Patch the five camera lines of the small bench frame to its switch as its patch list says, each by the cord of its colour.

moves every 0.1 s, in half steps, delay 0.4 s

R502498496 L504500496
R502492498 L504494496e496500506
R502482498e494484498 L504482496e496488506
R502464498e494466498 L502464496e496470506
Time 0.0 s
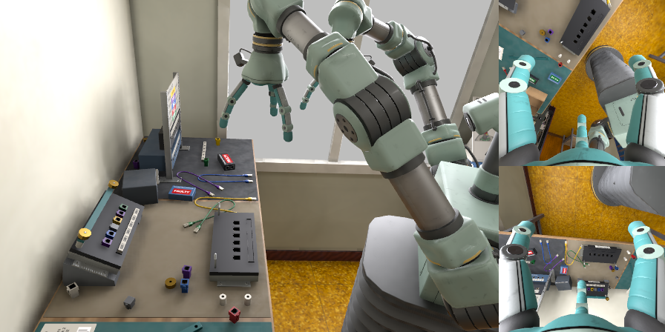C529 R563578485500600500462500407142t500418647i571541647m429541647e624545508 L512569424500600500537500593142t500582647i571459647m429459647e552545378

R502444496e494450496 L502446496e500456510
R502428496e494438492 L502430496e505448522
R502426496e494436492 L502428496e505446522
R502430496e494436494 L502432496e502446518
R502436498e494440496 L504438498e498446510
R502440498e494442500 L504442496e496446504
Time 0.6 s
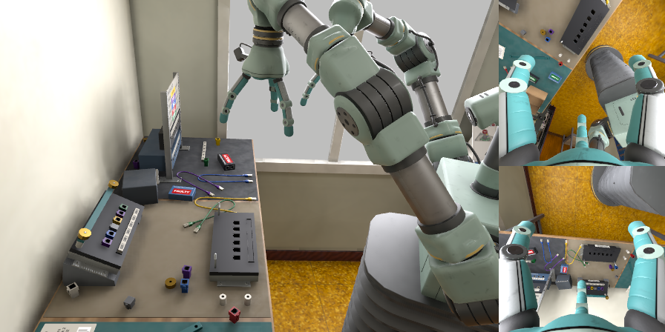C529 R563574485500600500462500407142t500418647i571541647m429541647e624542508 L512565424500600500538500593142t500582647i571459647m429459647e552541378

R502440498e494444500 L502442496e496446504
R502444496e494444502 L502446496e494444496
R502454496e492452508 L502456496e488446486
L504472496
hold
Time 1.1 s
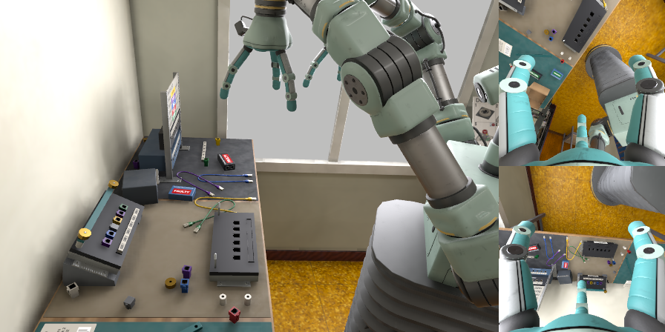C529 R563561485500600500462500407142t500418647i571541647m429541647e624529507 L512552425500600500538500593142t500582647i571459647m429459647e553529380

hold
R500496498
hold
hold
hold
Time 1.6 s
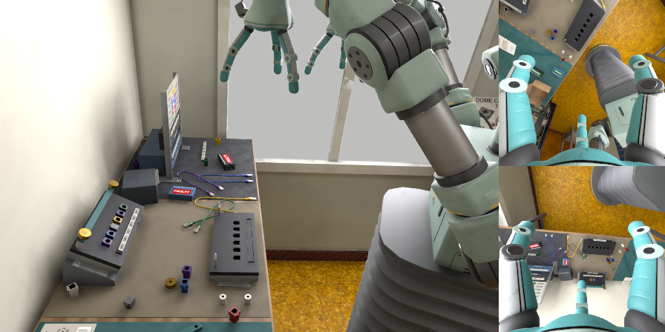C529 R563553485500600500462500407142t500418647i571541647m429541647e624521508 L512545425500600500537500593142t500582647i571459647m429459647e552520378

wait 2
L502500496
L500502494502502500500
L498504494504504500500
L496506494
L494508494506506498500e490506492
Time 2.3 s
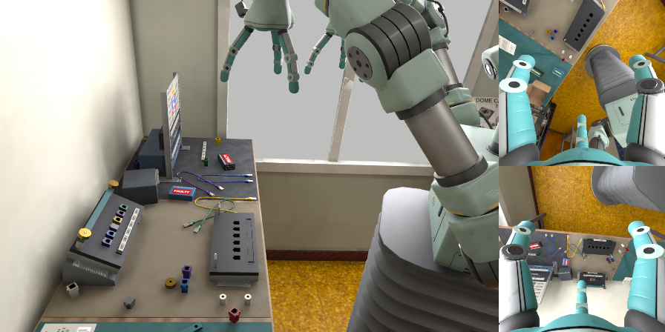C529 R563553485500600500462500407142t500418647i571541647m429541647e624521508 L512545425500600500537500593142t500582647i571459647m429459647e552520378

L492512494508506498500e490504490
L492514496510508498500e488504486
L490514498512508498500e486506482
L490514500514508498500e482508480
L488516504518508496500e479508476
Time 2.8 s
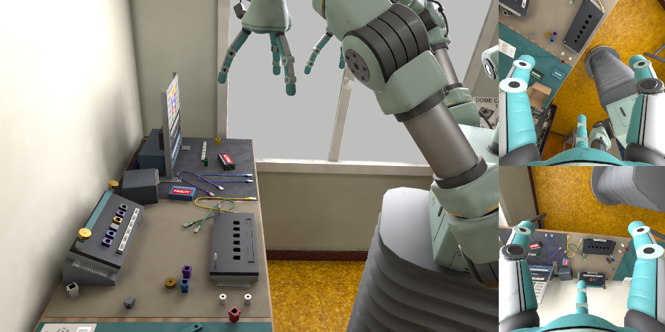C529 R563553485500600500462500407142t500418647i571541647m429541647e624521508 L510546424501600502540498592142t500582647i571459647m429459647e551520376

L488518508522508495500e479510472
L488518512524508493500e477512473
L490518516528506493500e477512469
L492516520532504491500e477512465
L495514526536502491500e477512461
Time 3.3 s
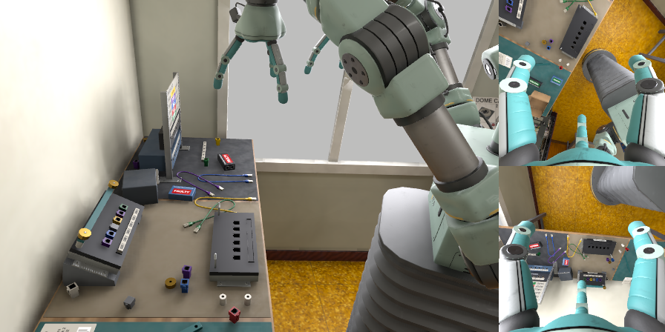C529 R563553485500600500462500407142t500418647i571541647m429541647e624521508 L508549425503599510544489589142t500582647i571459647m429459647e549520372

L497510530542500489500e475514459
L497504534546496485500e475516455
L499496538550492483500e475518453
L499488542552486479500e475520451
L501480542555482475500e475520449
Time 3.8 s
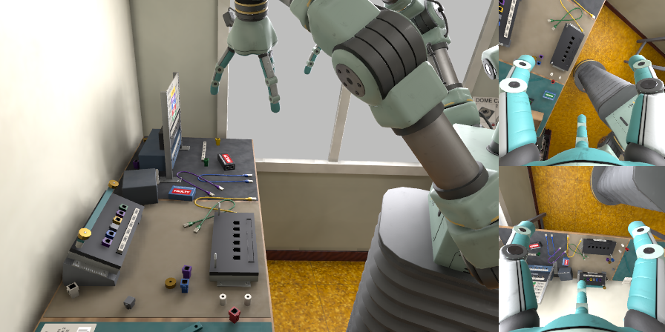C529 R563553485500600500462500407142t500418647i571541647m429541647e624521508 L506552430508595529546470583142t500582647i571459647m429459647e545522365

L499470542557478469500e477522449
L497460538561472465500e475522445
L489450534563468458500e477528443
L481442526563462452500e477530439
L470436519563458444500e479532438
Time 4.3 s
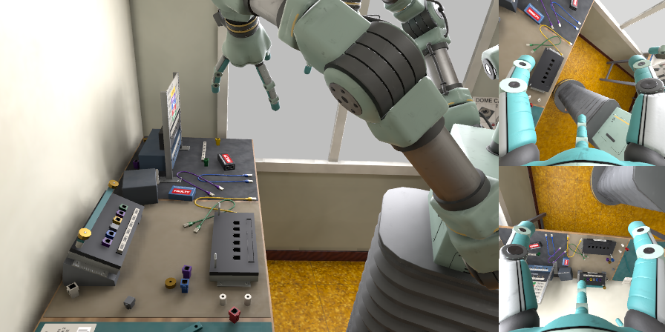C529 R563553485500600500462500407142t500418647i571541647m429541647e624521508 L505551439517579559535439571142t500582647i571459647m429459647e542524355

L460434507561452439500e481532438
L448434493560450433500e482534436
L433440480558446427500e484536434
L421450466554444421500
L409466450550440415500
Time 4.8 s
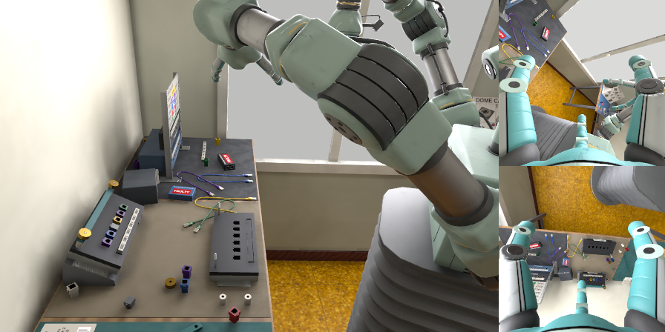C529 R563553484500600500462500407142t500418647i571541647m429541647e624521508 L502540446517543588499410544142t500582647i571459647m429459647e538528343

L401486438548440409500
L396508424544438405500e492542436
L396534414540438401500e497542438
L400560404534438399500
L410586398530440397500
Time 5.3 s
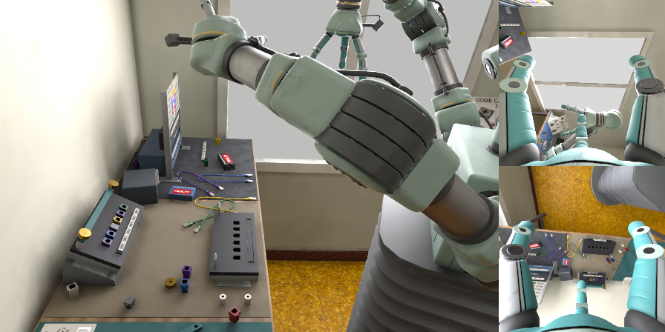C529 R563553484500600500462500407142t500418647i571541647m429541647e624521508 L487530442493505600445417500142t500582647i571459647m429459647e536534330

L421610394524440397500e501542442
L437630391518440400500e503540446
L453644389508442404500e505538450
L469650389500444410500e507532456
L483652388490448418500e507528464
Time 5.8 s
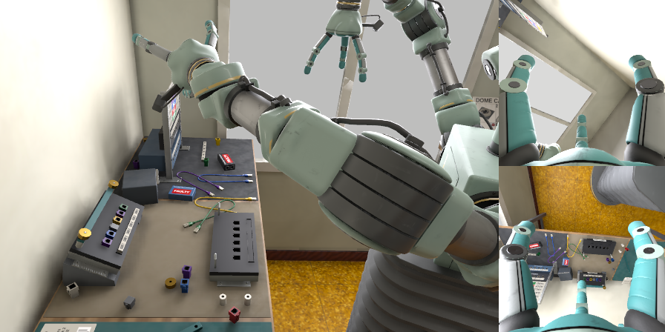C529 R563553484500600500462500407142t500418647i571541647m429541647e624521508 L467538425454498589415472455142t500582647i571459647m429459647e536542316

L495646388480452426500e505522472
L503638388472458435500e505518478
L511624390465464441500e504514484
L517608392459472447500e502510492
L523592393453480453500e500506496
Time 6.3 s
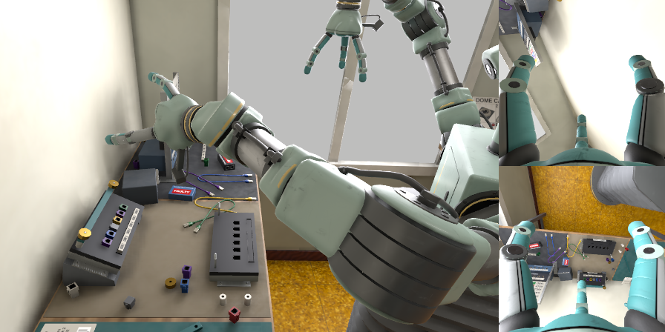C529 R563553484500600500462500407142t500418647i571541647m429541647e624521508 L457567402432531566437521425142t500582647i571459647m429459647e537550306

L528578397451490457500e498504500
L530562403451498459500e496500504
L534550409453506461500e494498508
L536538415455510463500e494496510
L538528421459516463500
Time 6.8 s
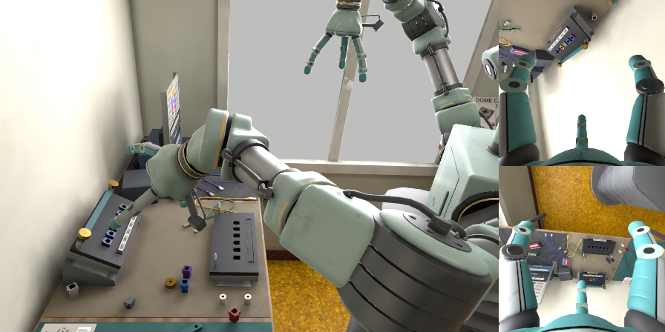C529 R563553484500600500462500407142t500418647i571541647m429541647e624521508 L459591380439568540463520409142t500582647i571459647m429459647e538553301

L540518429463520465500
L541510437467522467500
L541506443471524469500
L539500449475526471500
L537498453479526472500
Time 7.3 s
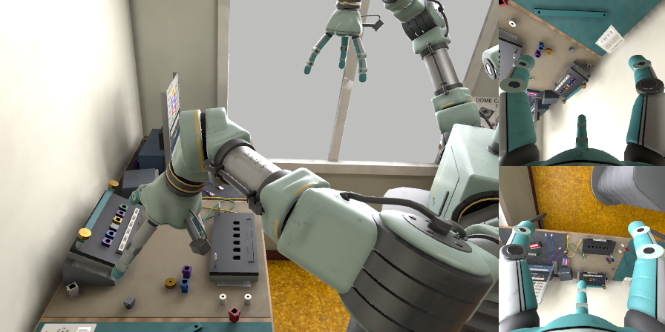C529 R563553484500600500462500407142t500418647i571541647m429541647e624521508 L466601363460590518462502408142t500582647i571459647m429459647e538553301

L535494459483526474500
L533492463487524476500e492502508
L529492467489522478500
L527492473492522480500
L523492475492520484500
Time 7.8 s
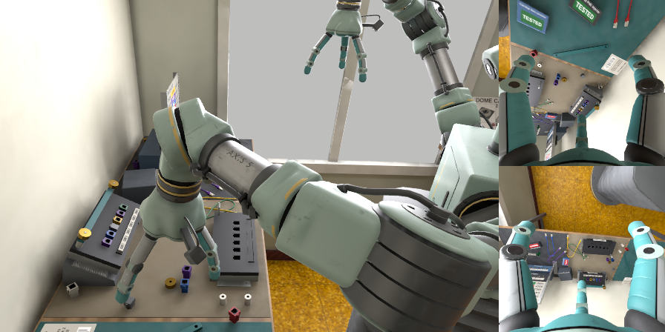C529 R563553484500600500462500407142t500418647i571541647m429541647e624521508 L473603352481598506446495416142t500582647i571459647m429459647e538551302

L520490482494518486500
L516490486496514490500
L514492490498510492500
L510494492498508494500
hold
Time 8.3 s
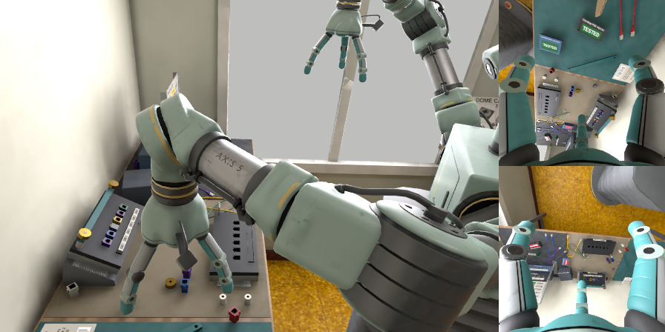C529 R563553484500600500462500407142t500418647i571541647m429541647e624521508 L479602345495600502434498425142t500582647i571459647m429459647e538551303

L506496498
hold
hold
hold
hold
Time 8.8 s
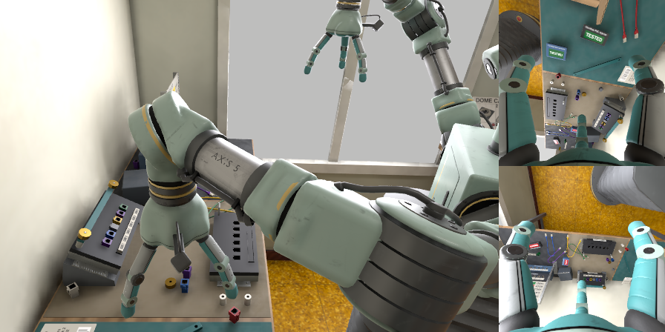C529 R563553484500600500462500407142t500418647i571541647m429541647e624521508 L481601343500600500429500429142t500582647i571459647m429459647e538551303

hold
hold
L506494502
hold
hold
L504494500
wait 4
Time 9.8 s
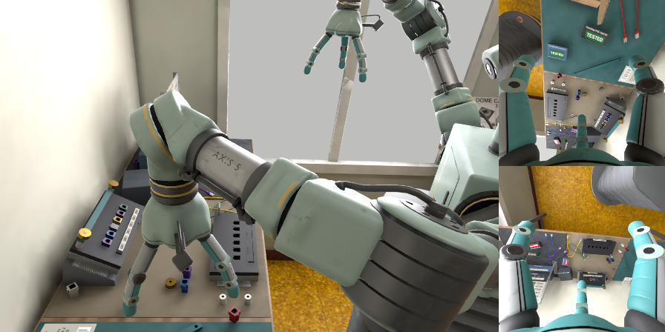C529 R563553484500600500462500407142t500418647i571541647m429541647e624521508 L481601343501600500429500429142t500582647i571459647m429459647e538551303

R504498500
R502500496500496502500
R500502492498490502500e494500496
R496504486496484502500e494500494
R492506482494480502500e492498492
R489508474492474504500e490498492
R487510466492470506500e490498494
R485512458488464508500e490498492
R481514450486460510500e488498492
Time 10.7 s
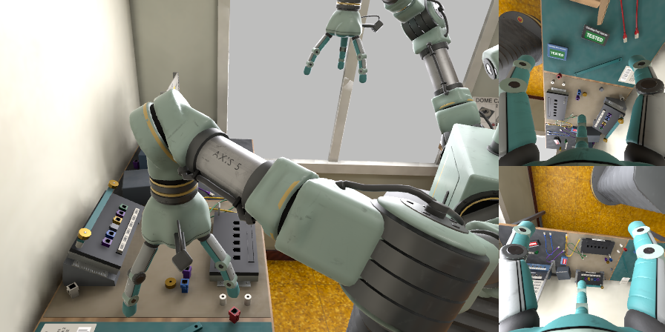C529 R562553483500600499466499406142t500418647i571541647m429541647e623521508 L481601343501600500429500429142t500582647i571459647m429459647e538551303

R479514442482456512500e488498490
R476514433480454514500e486498490
R474514423476452517500e486496490
R474512413472450519500e486496488
R474510403469450523500e486496488
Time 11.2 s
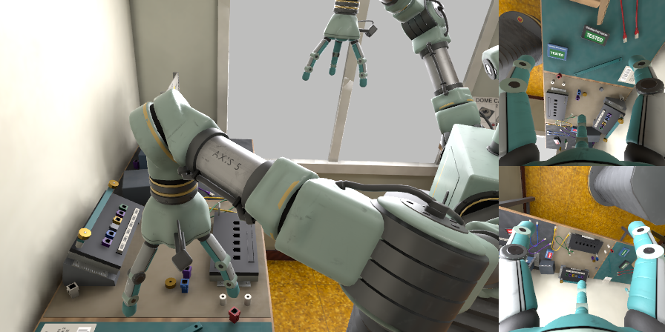C529 R559555476497600493486493401142t500418647i571541647m429541647e622520507 L481601343501600500429500429142t500582647i571459647m429459647e538551303

R474506397465452525500e486498488
R473500389461456527500e484498488
R471494385457460529500e484496486
R471488381455464531500e482496486
R467480381451470533500e482496486
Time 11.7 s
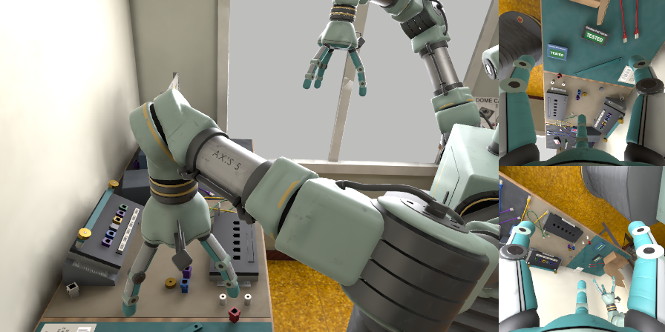C529 R553558461491597476519478404142t500418647i571541647m429541647e621519504 L481601343501600500429500429142t500582647i571459647m429459647e538551303

R465474383451478535500e482498484
R459468387449486535500e482498484
R455462395449496535500e482498484
R448458407451504535500e482498484 L504496502
R440458423453514535500e482498484
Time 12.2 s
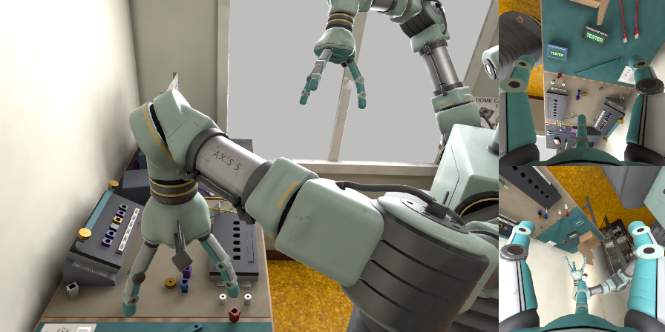C529 R547557438485584448549460422142t500418647i571541647m429541647e618518501 L481601343501600500429500429142t500582647i571459647m429459647e538551303

R433462440457522533500e482498484
R425468460461532531500e482498484
R419476478467540527500e480500484
R416486494472546521500e476502485
R414500508476550515500e470506487
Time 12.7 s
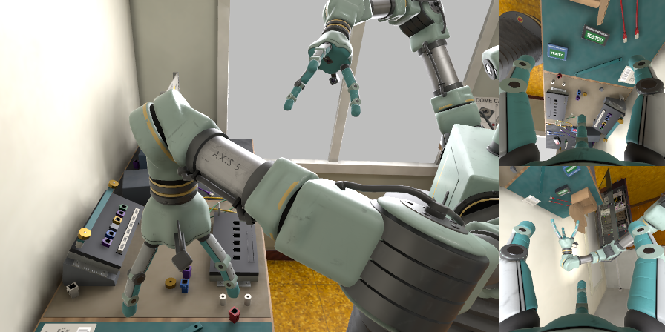C529 R537550416471558424562451439142t500418647i571541647m429541647e616516498 L481601343501600500429500429142t500582647i571459647m429459647e538551303

R416514516480550508500e462512489
R420530520484550502500
R427546524488548494500
R435560524490546486500e438534497
R444574521494544480500e436538498
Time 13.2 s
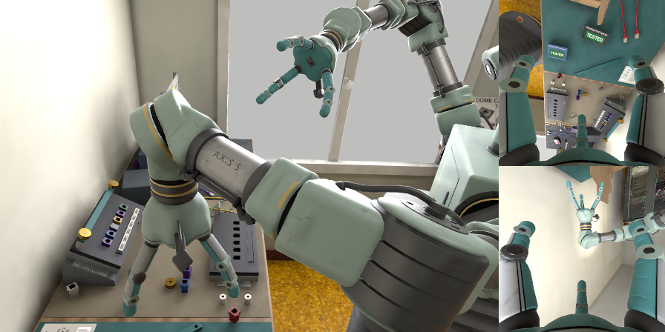C529 R521545411444533424556447436142t500418647i571541647m429541647e612516495 L481601343501600500429500429142t500582647i571459647m429459647e538551303

R458584521497540474500e436542500
R470594519501536470500e438544499
R484600518505532468500e442544497
R496604516509526466500e446542495
R506602514511522464500e452540495
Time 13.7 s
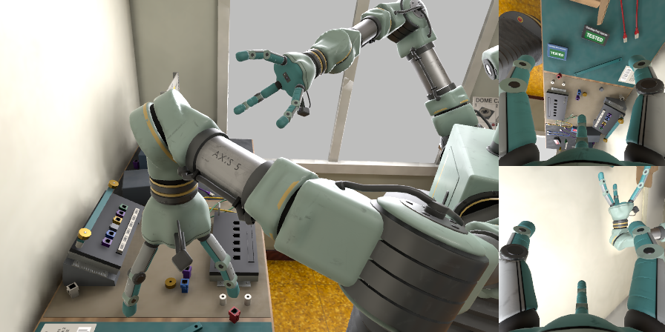C529 R505554415424530442532440427142t500418647i571541647m429541647e603520494 L481601343501600500429500429142t500582647i571459647m429459647e538551303

R516600512513518464500e454538495
R524594509513514464500e458538495
R530586507513510466500e462536497
R534578505513506468500e466534497
R536568503511504470500e470530497
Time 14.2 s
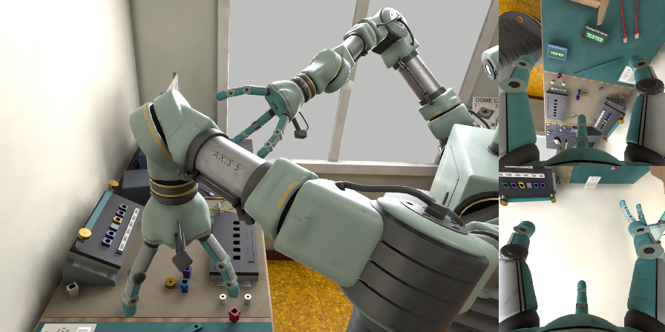C529 R501574419422548460503439421142t500418647i571541647m429541647e593528494 L481601343501600500429500429142t500582647i571459647m429459647e538551303

R534558501511502474500e472528497
R532548501509500478500e476524497
R528538501508500482500e480522496
R524528501506500486500e484518498
R518518502504500490500
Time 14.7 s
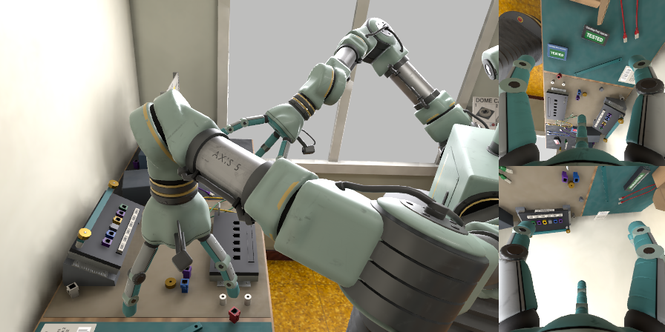C529 R506591421433568470484447416142t500418647i571541647m429541647e586534494 L481601343501600500429500429142t500582647i571459647m429459647e538551303

hold
hold
hold
hold
hold
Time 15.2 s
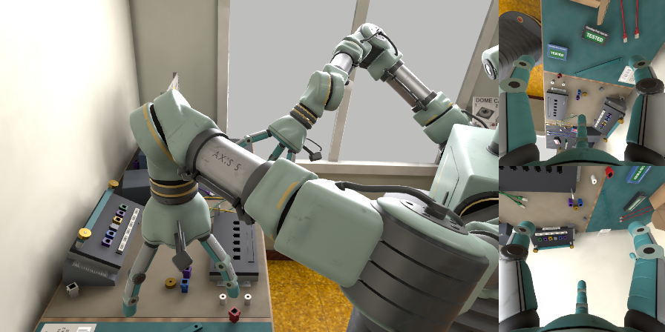C529 R511599421441577474478454414142t500418647i571541647m429541647e583538493 L481601343501600500429500429142t500582647i571459647m429459647e538551303

hold
R504496502
R506494502
hold
hold
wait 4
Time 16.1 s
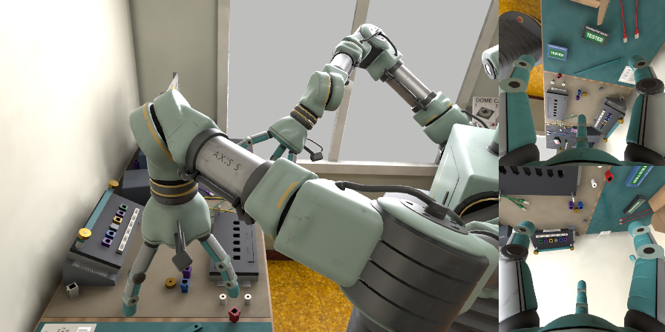C529 R511600421442578474477455414142t500418647i571541647m429541647e583538493 L481601343501600500429500429142t500582647i571459647m429459647e538551303

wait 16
Rt500501499i498499499m502499499
Rt500509503i489493504m512493504
Rt500528507i481489505m519489505
Rt500528507i481489505m519489505
Rt500530504i481489503m519489503
Rt500534498i484491501m516491501
Rt500535493i487493499m513493499
Rt500534489i491495499m509495499
Rt500532484i493496498m507496498
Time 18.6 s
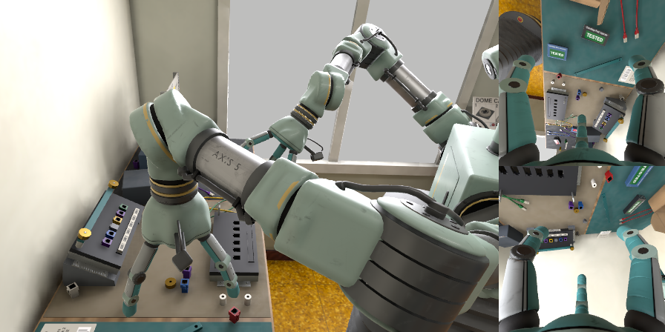C529 R511600421442578474477455414107t500441653i555531651m445531651e583538493 L481601343501600500429500429142t500582647i571459647m429459647e538551303

Rt500529481i493496498m506496498
Rt500526477i494497497m505497497
Rt500521478i495497497m505497497
Rt500517480i496497497m505497497
Rt500510481m503498498
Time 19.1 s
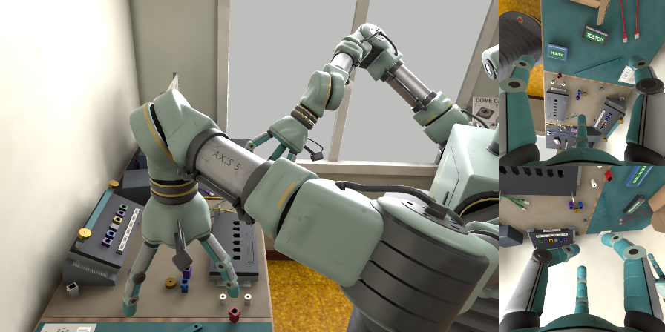C529 R511600421442578474477455414044t500493643i536521651m464521651e583538493 L481601343501600500429500429142t500582647i571459647m429459647e538551303

Rt500504491i492496499m508495499
Rt500501495i490495500m510494500
Rt500500496i491495500
hold
Rt500500496
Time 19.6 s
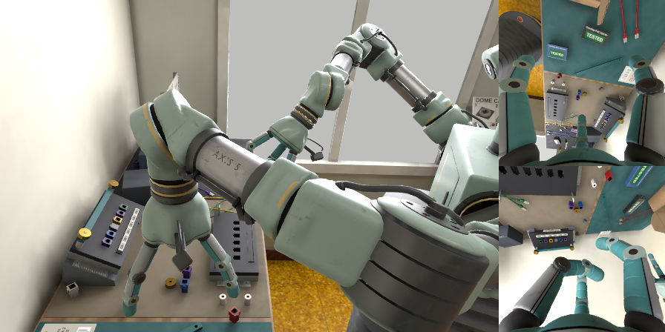C529 R511600421442578474477455414044t500526610i528516647m472516647e583538493 L481601343501600500429500429142t500582647i571459647m429459647e538551303

Rt500500497
hold
hold
hold
hold
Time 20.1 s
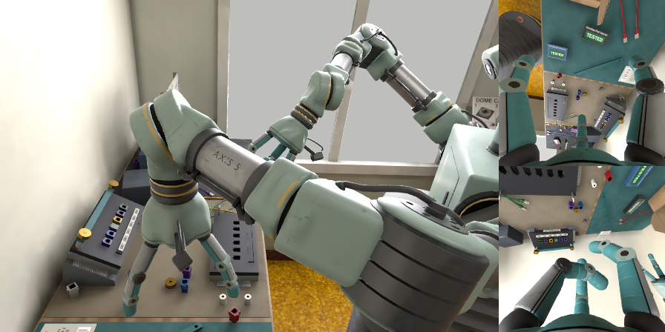C529 R511600421442578474477455414030t500528601i518511647m482510647e583538493 L481601343501600500429500429142t500582647i571459647m429459647e538551303

Rt500500501 B502499499
Rt500500502 B509497495
Rt500501502 B519493489
Rt500501502 B530489483
B539485478
B546482474
B550480471
B551479470
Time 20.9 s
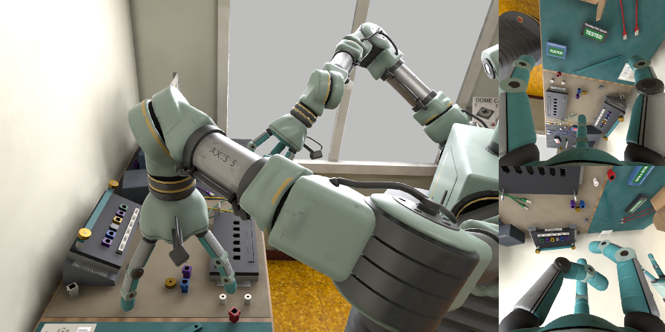C529 R510599424442577475477455414030t500528601i518510647m482510647e582538496 L479600346500600500428500430142t500582647i571459647m429459647e534551307

B550480470
B548481472
B543483475
B536486479
B527490484
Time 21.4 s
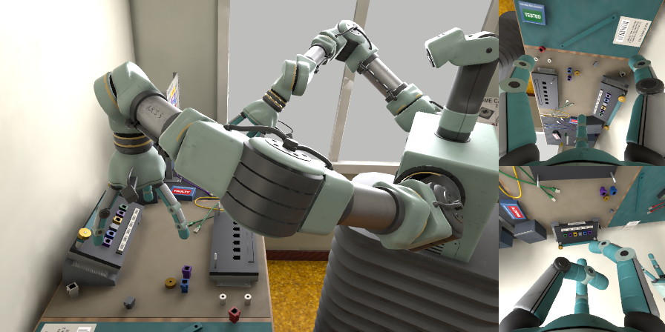C529 R494600454440578480469455417031t500529602i518510647m482510647e574538518 L456601380501600500422500437142t500582647i571459647m429459647e510550333

B517494490
hold
hold
hold
hold
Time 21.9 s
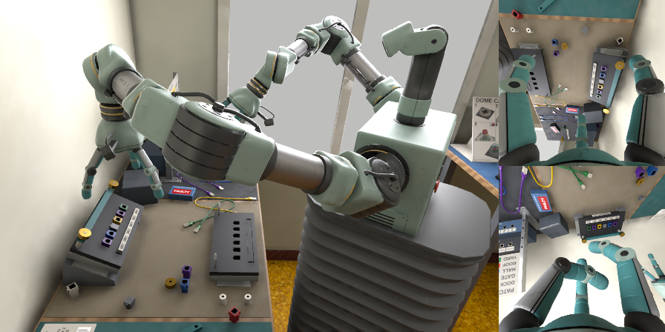C529 R484600480439578485462455419031t500529602i518510647m482510647e569537537 L440601409501600499417500444142t500582647i571459647m429459647e490551358

hold
hold
hold
hold
hold
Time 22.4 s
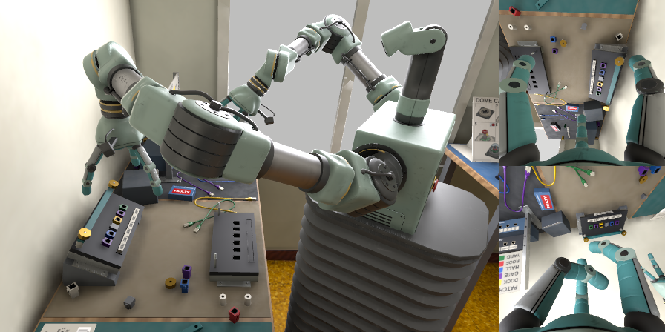C529 R485599480438577486462455419031t500529603i518510647m482510647e569537539 L440600410500600500417500444142t500582647i571459647m429459647e488551360

hold
hold
hold
hold
L504504486t500498500i498501500m502501500
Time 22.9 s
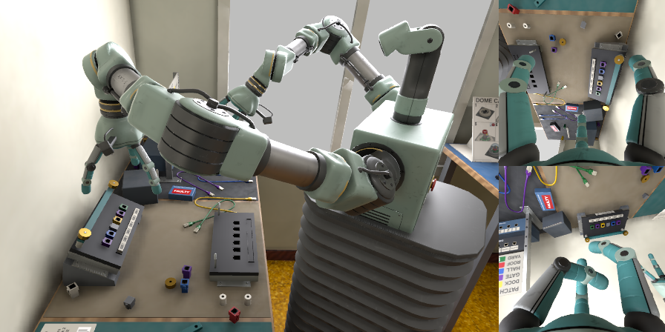C529 R484600482439578486461455420031t500529602i518510647m482510647e569537539 L439601411501600500417500444142t500582647i571459647m429459647e488551360

L503514462t500490500i491505500m509505500e497532474
L500528430t500488500i490506500m510506500e503548450
L500540404t500489500i490506500m510506500
L497550382t500493500i491505500m509505500
L497556372t500494500i490506500m510506500
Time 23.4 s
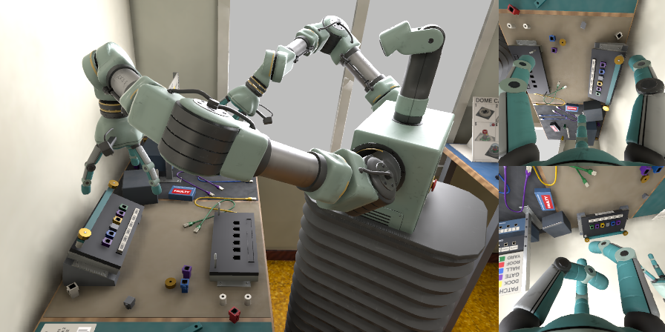C529 R484600481439578486461455420031t500529602i518510647m482510647e568538539 L439601411501600500417500444142t500581647i571459647m429459647e488551360

L497560366t500495500i490506500m510505500
L497560364t500494500i490505500m510505500
L497560364t500493500i490506500m510506500
L497560362t500492500i490506500m510506500
L497560362t500492500i490506497m510506497
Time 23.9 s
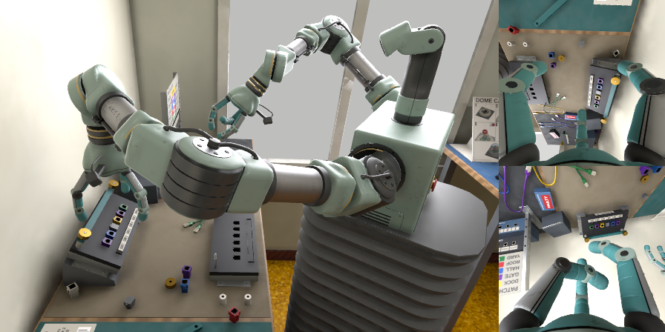C529 R484600481439578486462455420031t500529602i518510647m482510647e568538539 L439609393501600500417501444113t500566647i555468647m445468647e491561347

L497560362t500492500i490506493m510506493
L497558362t500491500i490506489m510506489
L497558362t500492500i490506489m510506489
L497558362t500489493i490505492m510506492
L497560362t500488489i491505496m509505496
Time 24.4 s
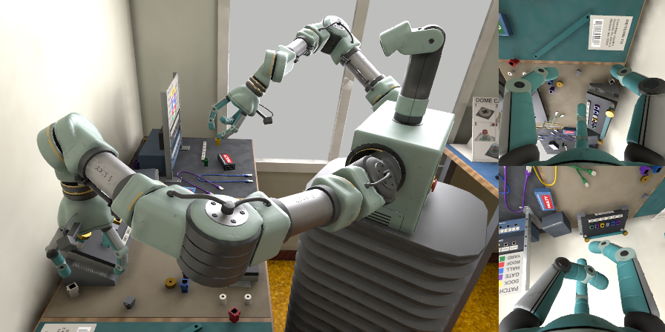C529 R484600481439578486462455420031t500529603i518510647m482510647e569538539 L437621367501600500417501444082t500555647i540477646m460477646e498575333

L499560362t500488488i492505499m508505499
L499562364t500488492i495503500m505503500
L499566378t500491496i496502500m504502500
L500574396498502502500t500493498
L500584428t500495499
